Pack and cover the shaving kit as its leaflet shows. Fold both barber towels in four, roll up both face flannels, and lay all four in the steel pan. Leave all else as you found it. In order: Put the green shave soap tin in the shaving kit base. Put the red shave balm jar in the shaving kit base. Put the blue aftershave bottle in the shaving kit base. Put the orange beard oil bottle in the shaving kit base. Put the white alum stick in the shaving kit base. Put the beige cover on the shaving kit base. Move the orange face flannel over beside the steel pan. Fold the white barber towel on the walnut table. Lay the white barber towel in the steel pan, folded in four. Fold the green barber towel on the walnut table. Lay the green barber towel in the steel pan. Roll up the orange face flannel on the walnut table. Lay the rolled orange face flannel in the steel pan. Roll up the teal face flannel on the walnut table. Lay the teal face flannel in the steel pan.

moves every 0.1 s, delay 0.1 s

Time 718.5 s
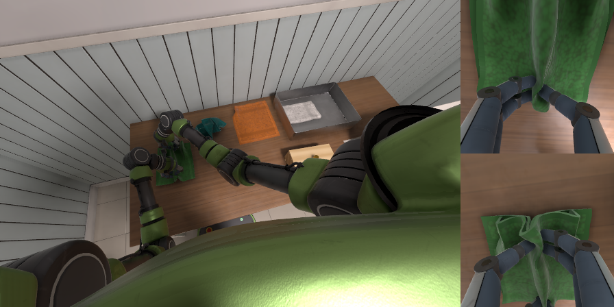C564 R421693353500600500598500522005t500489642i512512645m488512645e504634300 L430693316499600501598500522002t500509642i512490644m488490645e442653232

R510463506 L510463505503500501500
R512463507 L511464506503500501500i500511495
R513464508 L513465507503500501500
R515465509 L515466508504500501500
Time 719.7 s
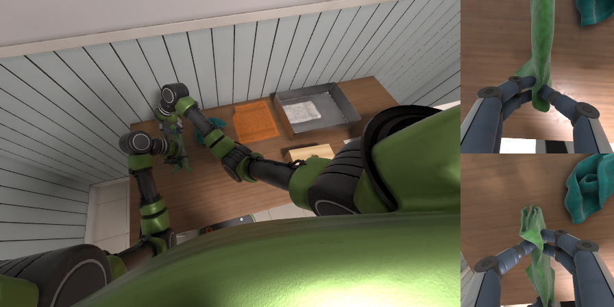C564 R432667360500600500598500522005t500489642i512512645m488512645e507634304 L440667324496599511598501522002t500509642i512490645m488490645e440653239

L501498499
hold
hold
R501499500
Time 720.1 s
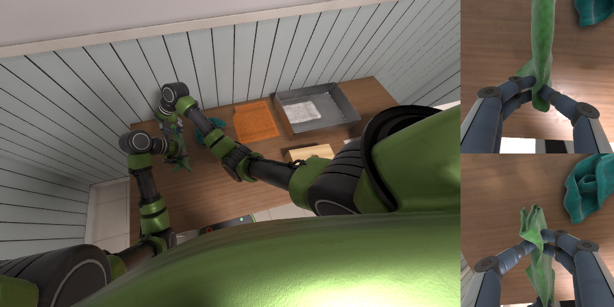C564 R432667360500600500598500522005t500489642i512512645m488512645e508634304 L440667324496599511598501522002t500509642i512490645m488490645e440653239

hold
hold
R501499499
hold
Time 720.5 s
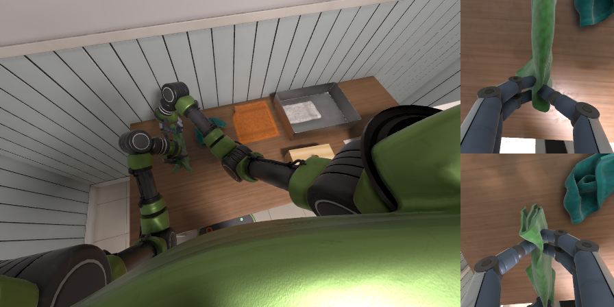C564 R432667360500600500598500522005t500489642i512512645m488512645e508633304 L440667324496599511598501522002t500509642i512490645m488490645e440653239

hold
hold
hold
hold
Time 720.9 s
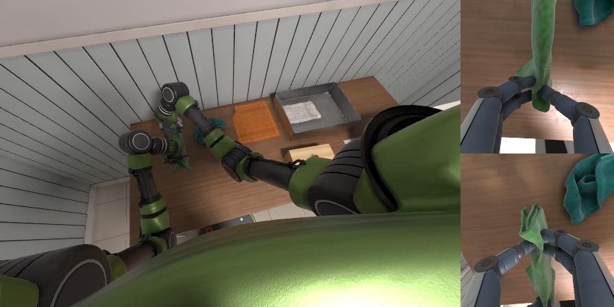C564 R432667360500600500598500522005t500489642i512512645m488512645e508633304 L440667324496599511598501522002t500509642i512490645m488490645e440653239

hold
hold
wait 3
R503498500 L503498500
R507497502 L507497502
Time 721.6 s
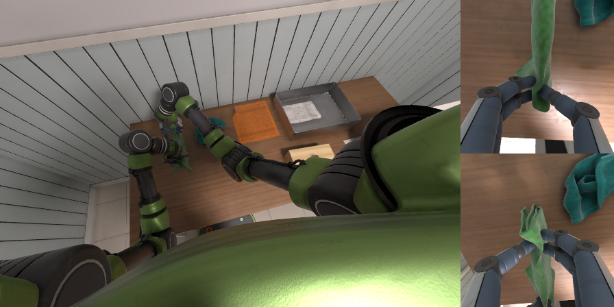C564 R432667360500600500598500522005t500489642i512512645m488512645e508634304 L440667324496599511598501522002t500509642i512490645m488490645e440653239

R517493506500501501500 L515493506500501501500
R527490511500503502500 L523490510500501502500
R538486516500504502500 L533486515500501503500
R545483520499505503500 L540483518500501503500
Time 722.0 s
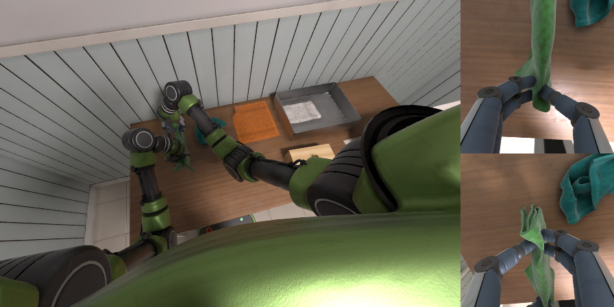C564 R436666362499600500598501521005t500489642i512512645m488512645e510634304 L444666325496599511598502521002t500509642i512490645m488490645e441653241

R551483523499506504500 L545483521500502504500
R554485525499507505500 L547484524500502506500
R555488526499508506500i500488495 L548487527500504508500
R555491527499510508500 L548490529500505510500t500487494
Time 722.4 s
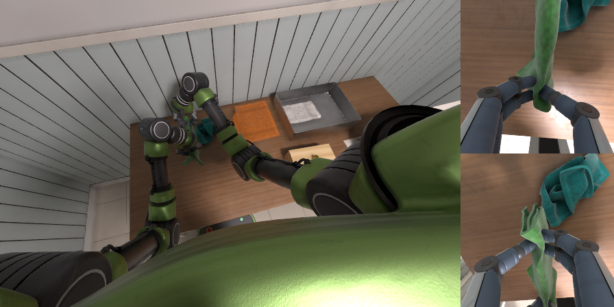C564 R450661369495600499599505515005t500489642i512512645m488512645e517637306 L456661332491599511598507520002t500509642i512490645m488490645e443651249

R555493527499511509500 L547492530500506511500
R556494527499511510500 L546493530500506512500
R555495527500512510500 L543493530501507512500t500487494m500512495
R554494527500512510500 L539493529502509512500
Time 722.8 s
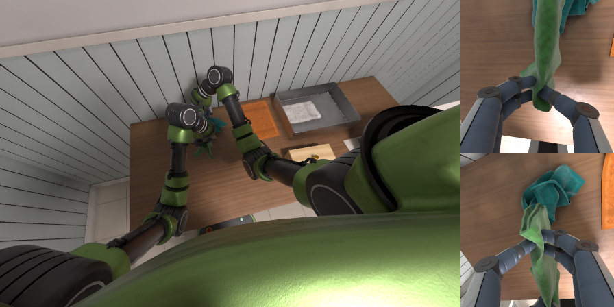C564 R467658377486599499599514504005t500489643i512511645m488512645e526640306 L470658341480597511597518514002t500509642i512490645m488490645e449647261

R551494526501514511500 L533493529502511513500
R548493525502515511500 L527493528502513513500
R545494523502517511500 L522492528502514513500
R543493521502518511500t500515493 L519492527503515513500
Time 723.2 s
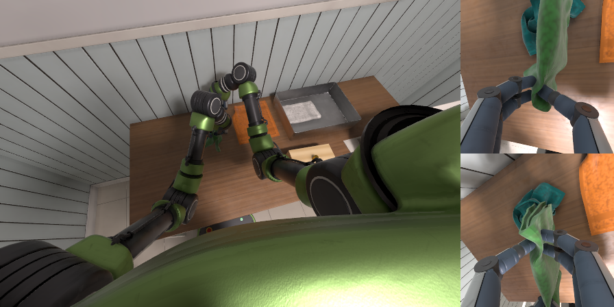C565 R485656387473596504595527488005t500489643i512511645m488512645e537642306 L482656352467593516594533503001t500508642i512490645m488490645e459641273

R541493520503518511500 L517492528503515512500
R540493519503519511500 L517492528504515512500
R539493519504519511500 L517492529504516511500
R539492519505519511500 L518492529505516511500
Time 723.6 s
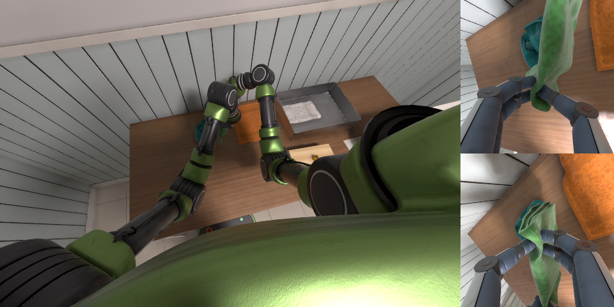C565 R496655393464593511589538473005t500489643i512511645m488512645e542644303 L487654360459588523589544491001t500508642i512490645m488490645e463636278

R539493518505519511500 L517492529505517511500
R538492517506519511500 L516492528505517510500
R536492514506519510500 L513491526505517509500
R535491512506519509500 L510490524504518507500
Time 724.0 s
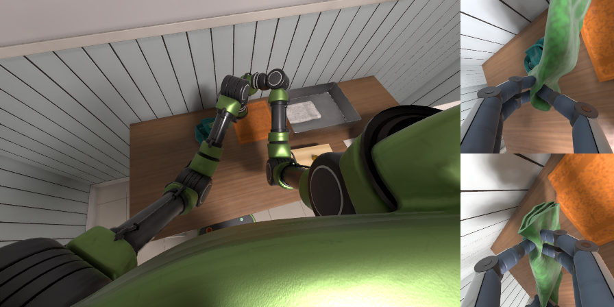C565 R510652400456586525574551457005t500489643i512511644m488511645e547646298 L493651371453580537579557476000t500507642i512490645m488490645e470630284

R532490509506520508500 L507489520503519506500i500512495
R529489506506521507500 L506489519503519505500
R526488503506521505500 L505489518503519505500
R525488500506521505500 L505489518503519505500
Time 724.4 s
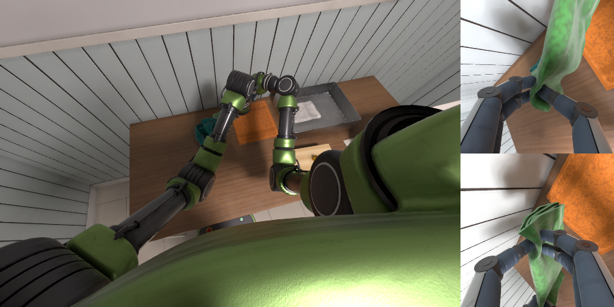C565 R519650404455581538561559447004t500489643i512511644m488511645e549648293 L495649378456576547570562465000t500507642i512491645m488490645e471628286

R523488499506521504500 L505489518503520505500
R523488499506522504500 L505489518503520504500
R522488498506522504500 L506488519503520504500t500487494
R521488498506522504500 L506488519503520503500
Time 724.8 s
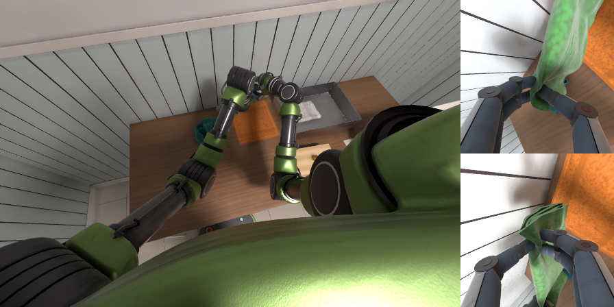C564 R528646405463576554543565438004t500489643i512511644m488511645e549651284 L497645385464572559557567452000t500508642i512491645m488491645e471625289

R520487498507521503500 L506489519503520503500
R518487497507521503500 L506489519504519503500m500512495
R516488497506519502500 L506490518504517502500
R513489497506516502500 L506490515503515502500
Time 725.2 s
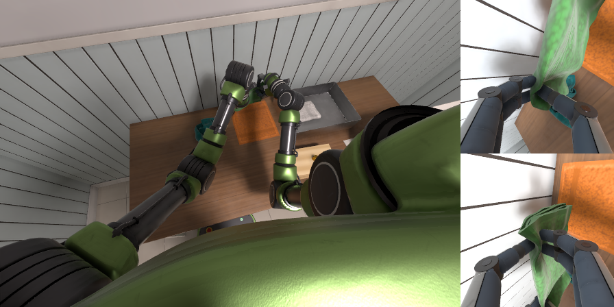C564 R534642405474571566525571434004t500489643i512511644m488511645e548652277 L500642392475569568543571444000t500507642i512491645m488491644e471623291

R510492497504512501500 L504493510502511501500
R506494498503508500500 L503495506501508501500
R503497498502505500500
hold
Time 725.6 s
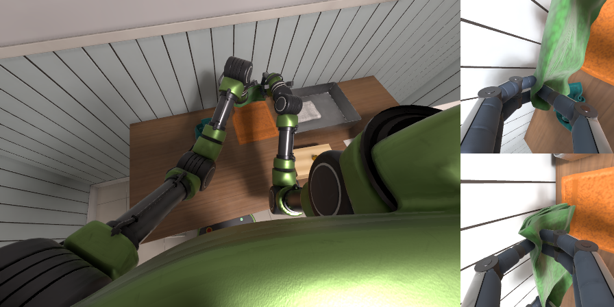C564 R538640405482568571517574435004t500489643i512511644m488511645e547652275 L502640395482567572536572441000t500507642i512491645m488491644e471622293

hold
L499499499501500500500
hold
hold
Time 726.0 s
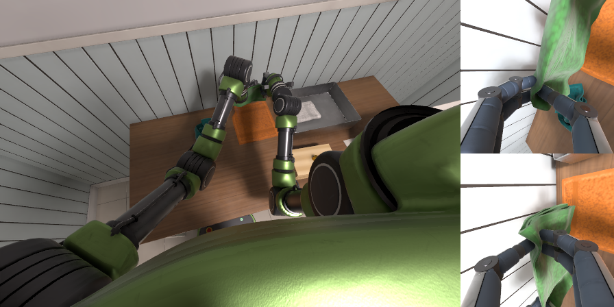C564 R538640405483567572515574435004t500489643i512511644m488511645e547652274 L502640396483567572535573441000t500507642i512491645m488491644e471622293

hold
hold
L498499498
R499498498 L497499497
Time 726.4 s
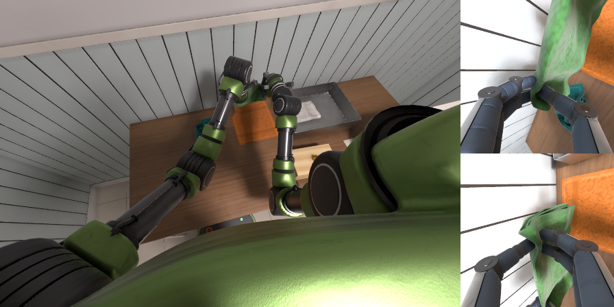C564 R538640405483567572515574435004t500489643i512511644m488511645e547652274 L502640396483567573535573441000t500507642i512491645m488491644e471622293

hold
hold
R499499499
R499499499
hold
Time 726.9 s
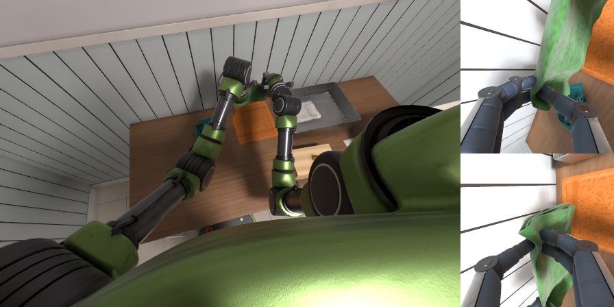C564 R538640405483567572515574435004t500489643i512511644m488511645e547652274 L501640396483567573535573441000t500507642i512491645m488491644e471622292

hold
hold
B500495500
B501486500
B501477501
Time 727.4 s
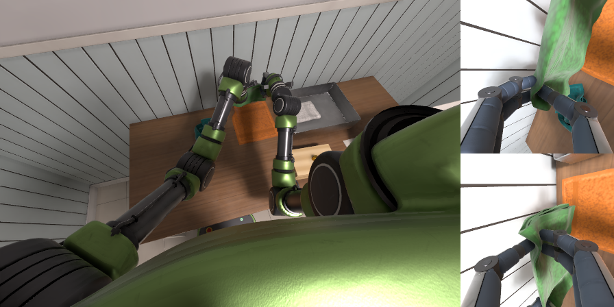C564 R538639405484567573516574435004t500489643i512511644m488511645e549653275 L502640396483567573535573441000t500507642i512491645m488491644e473622293

B501468501
B502460500
L503499500 B503454500
B503449501
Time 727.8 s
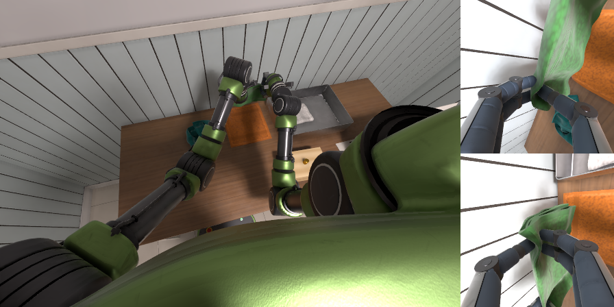C564 R538640405483567573515574435004t500489643i512511644m488511645e546652274 L502640396483567573535573441000t500507642i512491645m488491644e469622292

B502444501
B503441501
B503440501
B503440501
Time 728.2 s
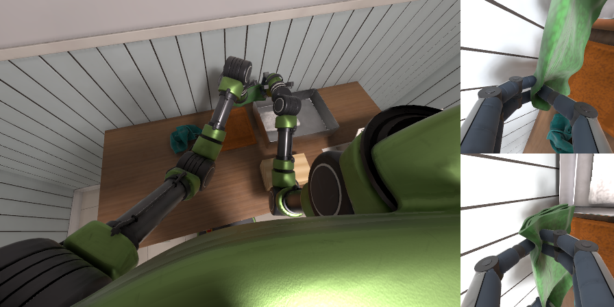C564 R538640405483567573515574435004t500489643i512511644m488511645e545652273 L502640396483567573535573441000t500507642i512491645m488491644e468622292

B503442501
B503445501
B502449500
B502454500
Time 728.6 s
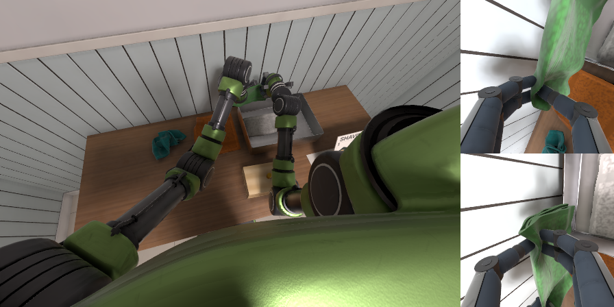C565 R537640404483567572515574435004t500489643i512511644m488511645e544652273 L501640396483567573535573441000t500507642i512491645m488491644e468622291

B502461501
B501469501
B501478500
B501487500
